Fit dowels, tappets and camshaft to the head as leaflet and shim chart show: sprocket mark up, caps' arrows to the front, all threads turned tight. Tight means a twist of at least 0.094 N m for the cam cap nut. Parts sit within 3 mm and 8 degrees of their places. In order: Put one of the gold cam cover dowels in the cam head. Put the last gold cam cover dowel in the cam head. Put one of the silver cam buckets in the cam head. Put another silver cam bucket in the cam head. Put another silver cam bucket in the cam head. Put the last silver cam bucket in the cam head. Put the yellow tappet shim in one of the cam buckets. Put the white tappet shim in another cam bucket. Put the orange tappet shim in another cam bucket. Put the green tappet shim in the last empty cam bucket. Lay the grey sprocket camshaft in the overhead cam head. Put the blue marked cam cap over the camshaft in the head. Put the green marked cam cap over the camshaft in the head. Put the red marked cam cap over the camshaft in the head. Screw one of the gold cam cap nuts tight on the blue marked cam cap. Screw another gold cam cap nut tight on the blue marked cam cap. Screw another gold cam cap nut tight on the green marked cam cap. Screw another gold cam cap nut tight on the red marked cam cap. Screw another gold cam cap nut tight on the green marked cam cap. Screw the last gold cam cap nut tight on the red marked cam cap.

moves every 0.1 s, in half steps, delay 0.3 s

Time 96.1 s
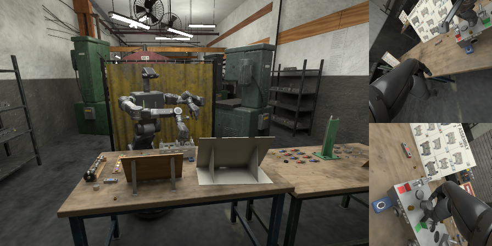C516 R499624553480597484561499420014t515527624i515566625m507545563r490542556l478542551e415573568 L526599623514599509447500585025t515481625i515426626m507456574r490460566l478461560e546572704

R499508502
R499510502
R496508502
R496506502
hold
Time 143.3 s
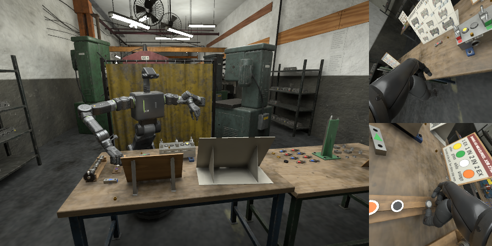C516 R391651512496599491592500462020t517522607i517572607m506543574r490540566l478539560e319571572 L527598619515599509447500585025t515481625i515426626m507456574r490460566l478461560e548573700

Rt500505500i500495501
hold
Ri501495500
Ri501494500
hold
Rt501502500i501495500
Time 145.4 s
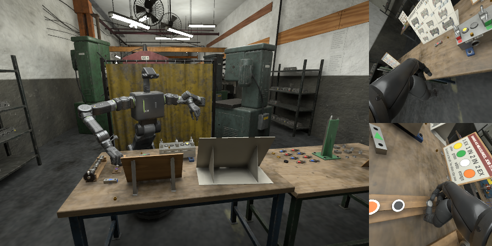C516 R391650512496599491592500462010t518529607i518563609m507544565r490541558l478540553e318570573 L527598619515599509447500585025t515481625i515426626m507456574r490460566l478461560e548573700

R541404519500514500500
R561402529500520500500
R581410536500526500500
R594426541502532501500
R602438544502536501500e558484453
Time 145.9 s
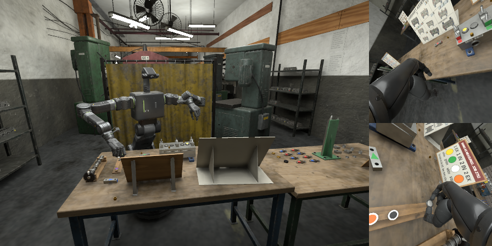C516 R396632514495599491589500455010t518529607i518563609m506545564r490542557l478541552e316566574 L527598619515599509447500585025t515481625i515426626m507456574r490460566l478461560e548573700

R606452545500538500500
R608460546500538500500
R611472549500538500500
R610478550500538500500e627490448
R611486549500540500500e637488455
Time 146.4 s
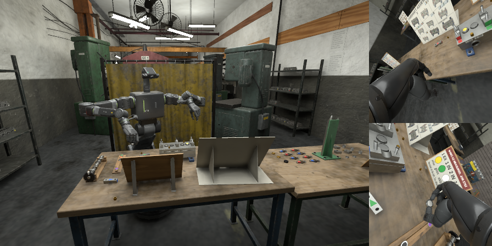C516 R421616525493599493572500431010t518529607i518563609m506545564r490542557l478541552e333564562 L527598619515599509447500585025t515481625i515426626m507456574r490460566l478461560e548572700

R609492548500540500500e645492467
R608500549500538500500e650500480
R610506550500538500500t498502498e652504494
R605518550500538500500e653510510
R602530547498536499500e642518522
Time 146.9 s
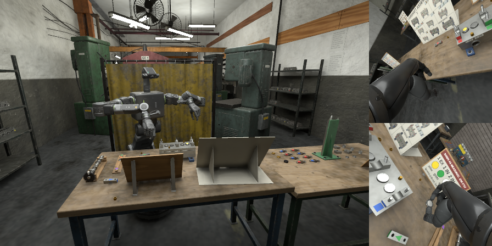C516 R446612536490599495548500412010t518529607i518563609m506545564r490542557l478541552e360562553 L527599619515599509447500585025t515481625i515426626m507456574r490460566l478461560e548573700

R585544539498530499500
R563554530500522500500
R532548517500512500500
R510538507
R499520502
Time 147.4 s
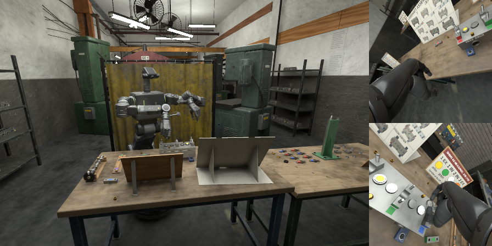C516 R475620548489599499516500401010t517529607i518563609m506545564r490542557l478541552e400567556 L528599619514599509447500585025t515481625i515426626m507456574r490460566l478461560e548573700

hold
hold
hold
hold
hold
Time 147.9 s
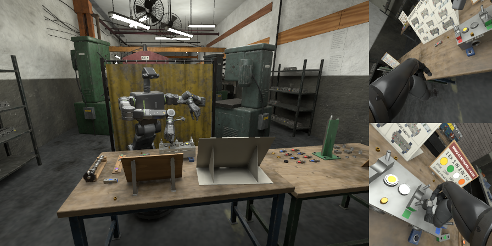C516 R478627550489599499512500401010t517529607i518563609m506545564r490542557l478541552e403571558 L527598619515599509447500585025t515481625i515426626m507456574r490460566l478461560e548572700

R494498498
R494498498500502500500
hold
hold
hold
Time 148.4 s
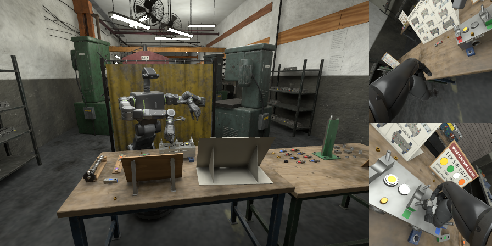C516 R478627549489599499512500401010t517529607i518563609m506545564r490542557l478541552e402571557 L528599619514599509447500585025t515481625i515426626m507456574r490460566l478461560e548572700

R499500502
R499504502
R497506500
R497506500
R497506500
R497504500
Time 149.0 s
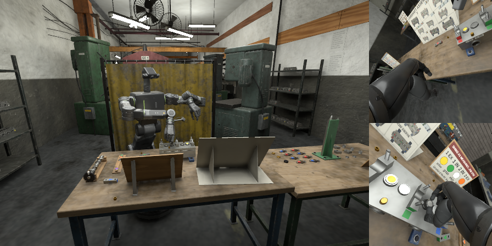C516 R478628550489599499512500401010t517529607i518563609m506545564r490542557l478541552e403571558 L528599619514599509447500585025t515481625i515426626m507456574r490460566l478461560e548572700

hold
R497500500
hold
R497500500
R497500500
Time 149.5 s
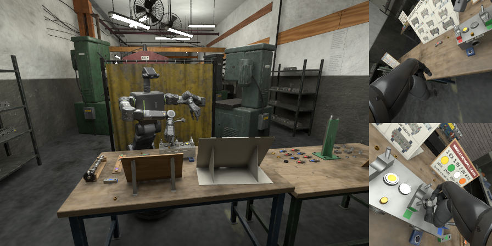C516 R478629549489599499512500401010t517529607i518563609m506545564r490542557l478541552e403572558 L528599619514599509447500585025t515481625i515426626m507456574r490460566l478461560e548572700

R497502500
hold
hold
Rt500501499i501495498
R497496500i500498499
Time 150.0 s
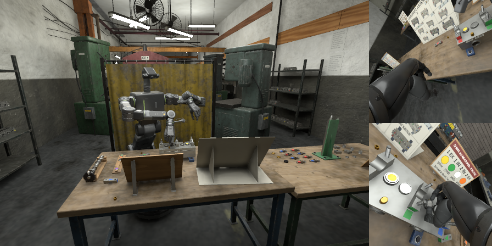C516 R478630549489599499512500401010t517529607i518563609m506545564r490542557l478541552e403572558 L528599619514599509447500585025t515481625i515426626m507456574r490460566l478461560e548572700

Rt500499500i500501500
Ri500502500
R497494500t500497500i500503500
R497488500t500494501i499507500m500499504r500499502l500499502
R497480500t500497500i499505499m500500506r500497504l501498503
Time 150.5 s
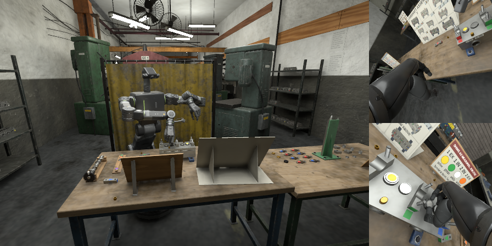C516 R478630549489599499512500401011t517528607i518564609m506545564r490542557l478541552e403572558 L528599619514599509447500585025t515481625i515426626m507456574r490460566l478461560e548572700

R499476502m500499507r500498506l501497503
R499476502m500500505r500500505l501498503e503482500
R499480502m500500503l500500502
R497488500m500500502r500500502l500500502
Rr500500502
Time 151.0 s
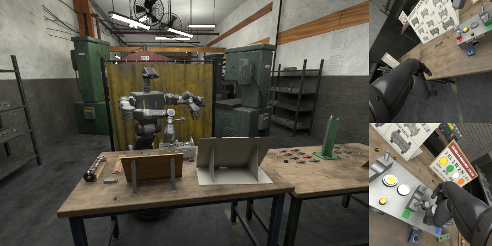C516 R478625549489599499512500401018t517524607i517570608m506543572r490540563l479538556e403570558 L528599619514599509447500585025t515481625i515426626m507456574r490460566l478461560e548572700

Rl500500502
hold
hold
R497480500l500501501
R497460500
R497428500
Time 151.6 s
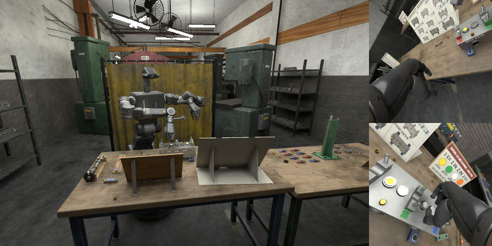C516 R478624549489599499512500401018t517524607i517570608m506543574r490540566l478538559e402569557 L528599619514599509447500585025t515481625i515426626m507456574r490460566l478461560e548572700

R497410500
R499418502e502454501
R499444502
R497470500
hold
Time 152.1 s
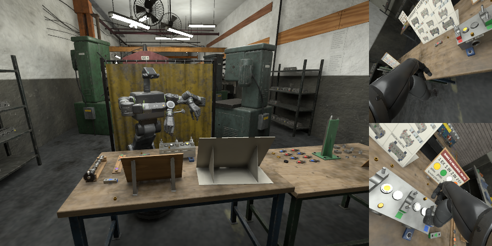C516 R478608549489599499512500401018t517524607i517570608m506543574r490540566l478539560e402561557 L528598619514599509447500585025t515481625i515426626m507456574r490460566l478461560e548572700

hold
hold
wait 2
B499506494
B497516484
B494526473
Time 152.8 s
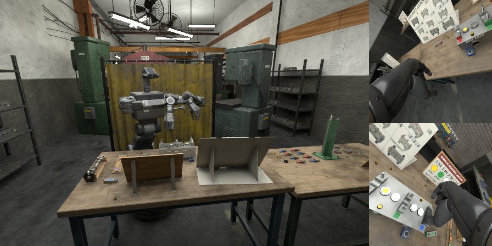C516 R478605549489599499512500401018t517524607i517570608m506543574r490540566l478539560e402558557 L528599619514599509447500585025t515481625i515426626m507456574r490460566l478461560e548572700

B492536463
B491545455
B491552448
B490556444
B490558442
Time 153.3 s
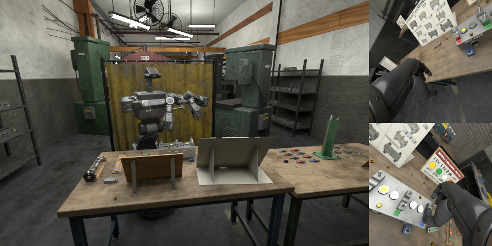C516 R476605553489599500502500400018t517524607i517570608m506543574r490540566l478539560e402558570 L532598618516598508455500589025t515481625i515426626m507456574r490460566l478461560e563572697

B490557442
B491554445
B491549450
B492542457
B493533467
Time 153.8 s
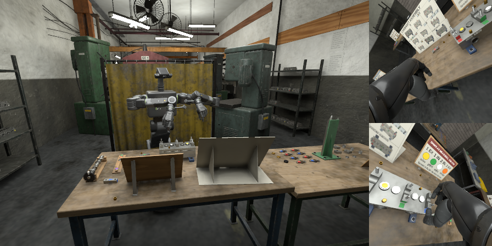C516 R475604562489599502483500401018t517524607i517570608m506543574r490540566l478539560e404559591 L542599615516599504473500596025t515481625i515426626m507456574r490460566l478461560e584572687

B495524476
B497512487
B500501495
B504492496
B508485492
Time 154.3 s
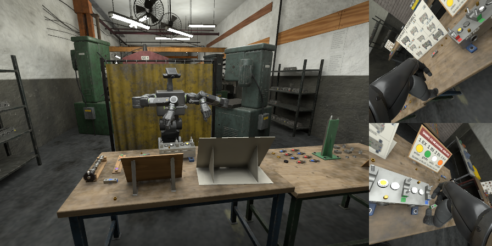C516 R475604569490599504468500405018t517524607i517570608m506543574r490540566l478539560e409559608 L550599611517599502488500599025t515481625i515426626m507456574r490460566l478461560e602572674

B511477486
B514469481
B517462477
B520456474
B523451471
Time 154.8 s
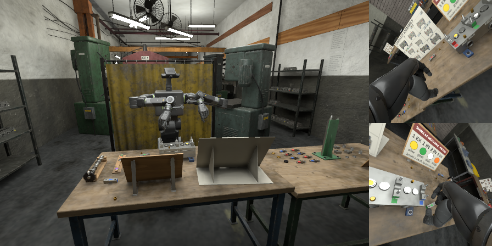C516 R463605564490599504465500406018t517524607i517570608m506543574r490540566l478539560e396559605 L539599604517599501492500600025t515481625i515426626m507456574r490460566l478461560e591572663

B525446467
B526441464
B527439464
B528438463
B528437462
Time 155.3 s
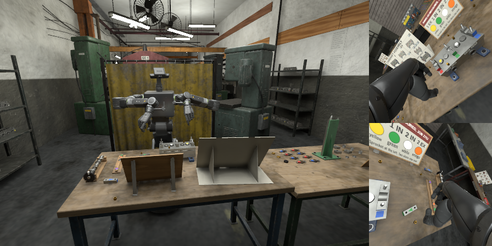C516 R422605551490599505455500411018t517524607i517570608m506543574r490540566l478539560e359559599 L502599582517599499503500600025t515481625i515426626m507456574r490460566l478461560e560572634

B528437462
B528438463
B527442465
B525445467
B523449469
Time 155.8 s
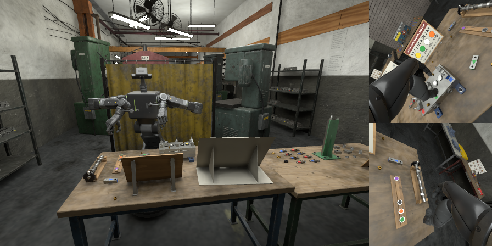C516 R368605541491599506443500418018t517524607i517570608m506543574r490540566l478539560e312558598 L452599560517599497517500599025t515481625i515426626m507456574r490460566l478461560e516572604

R502496504 B520454473
B518461477
B515468481
B512475485
B508483489
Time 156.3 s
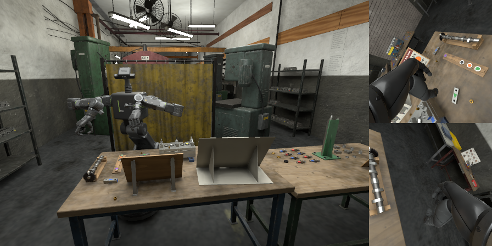C516 R323605539492599507433501425018t517524607i517570608m506543574r490540566l478539560e277558601 L408599548516599495528500596025t515481625i515426626m507456574r490460566l478461560e480572586

B504491494
hold
hold
hold
hold
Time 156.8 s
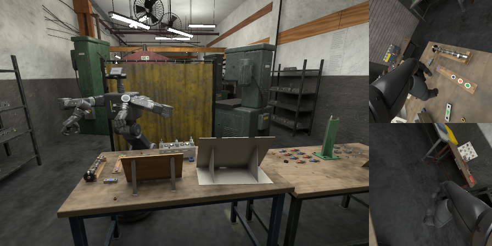C516 R306605540493599508430501428018t517524607i517570608m506543574r490540566l478539560e266558603 L392598545516598494533500595025t515481625i515426626m507456574r490460566l478461560e469572580

hold
hold
hold
hold
Li500499500
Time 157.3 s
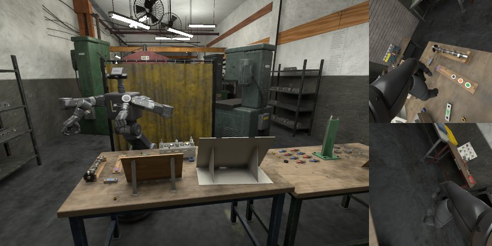C516 R308605540492599508430500428018t517524607i517570608m506543574r490540566l478539560e266559603 L393599545516599494533500595025t515481625i515426626m507456574r490460566l478461560e469572580

Lt500503501i499495501
Lt500512501i499485501
Lt500523500i500478500
Lt501525498i501476497
Lt501519497i501484497
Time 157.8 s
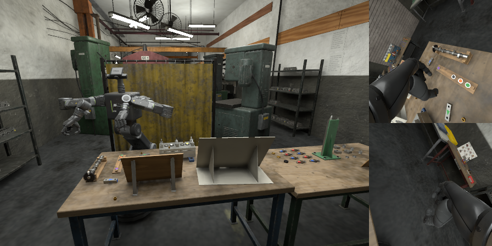C516 R307605540492599508430500428018t517524607i517570608m506543574r490540566l478539560e266559603 L393599545516599494533500595029t515483625i515422626m507456574r490460566l478461560e469572580

hold
Lt500504499
hold
L498500503t500492502i500502501
L496508502500504500500t500486502i500508502
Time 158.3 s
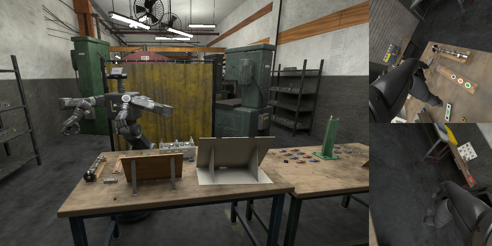C516 R307605540492599508430500428018t517524607i517570608m506543574r490540566l478539560e266558603 L393599545516599494533500595072t515513623i515394624m507456574r490460566l478461560e469572580

L494520501500510500500t500487501i500511502
L490540500500520503500t500491498i500512500
L487562500502526504500t500492492i500511494
L486584499502534504500t500489486i500510489
L482598497502538504500t500490485i500511484
L482604497502540504500t501490489i501510488
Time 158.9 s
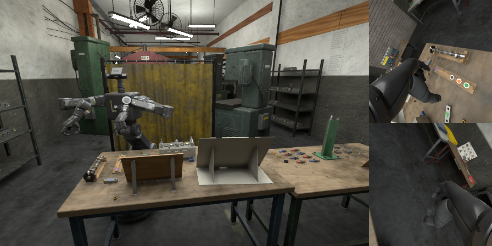C516 R307605540493599508430500428018t517524607i517570608m506543574r490540566l478539560e266558603 L391605545514599493542500591048t516496624i515409625m507456574r490460566l478461560e471575584

L482606497502538504500t500495495i501509494
L486598499501532506500i501503498
L487586500502526504500t500497499
L492562501500516503500i500502499r500500499
L494540501t500499500i500502500r500501500
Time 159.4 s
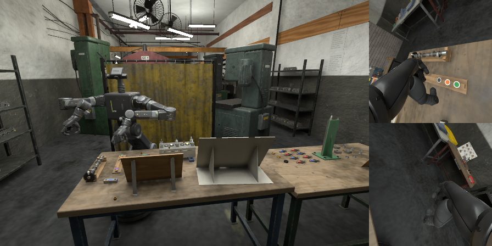C516 R307605540492599508430500428018t517524607i517570608m506543574r490540566l478539560e266559603 L387631543509599492568499573025t516481607i516426608m507456574r490460566l478461560e475581589

L499518502i500501500
Lt500498500i500503500m500500499r500500499l501500499
Lt501499500i500500501m499500500r500499500l501500500
Lt500498500i500503500r500499500
Lt500499500i500499500r500500501
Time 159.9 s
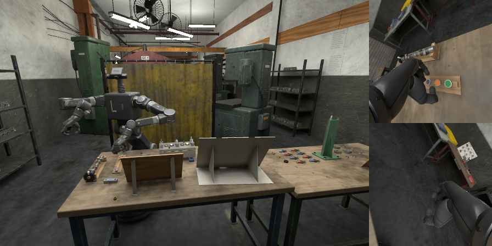C516 R307605540492599508430500428018t517524607i517570608m506543574r490540566l478539560e266558603 L386643543507599492575500566023t516480606i517428607m507456574r490460566l478461560e474584590

hold
hold
L497496500
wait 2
L498498503
hold
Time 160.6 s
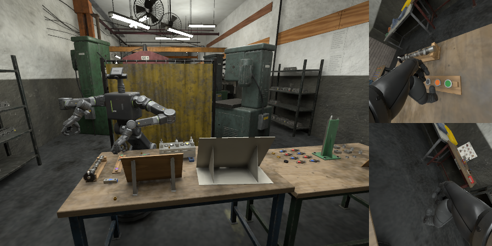C516 R307605540492599508430500428018t517524607i517570608m506543574r490540566l478539560e266559603 L386643543507599492575500566020t516477606i517428608m506456574r490460566l479461560e474584590

hold
L500508503
L500520503500502500500
L499530504e498504499
L498532503
L499528502
L499518502
